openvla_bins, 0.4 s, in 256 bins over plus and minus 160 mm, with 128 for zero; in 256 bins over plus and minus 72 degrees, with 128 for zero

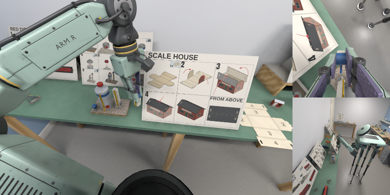R -35 -13 421, 13 75 65, -64 56 -53, 16. Base. Head 7 45. Camera 467, 0 -71 -70

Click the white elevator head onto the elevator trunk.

87 90 144 126 112 108 18 128 128 128 128 128
